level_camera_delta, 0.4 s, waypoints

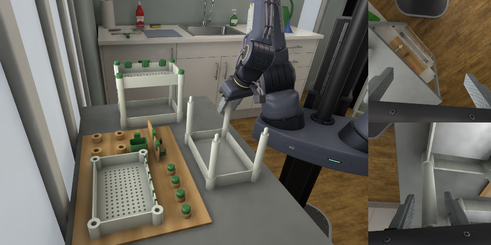R 163 386 740, -20 91 36, -87 0 -50, 45. L 466 214 457, 0 100 0, 88 0 -48, 110. Base. Camera 506, 2 52 85, 100 -4 0

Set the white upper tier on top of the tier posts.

R493395494499497499500 L500500500500500500500 B500500500
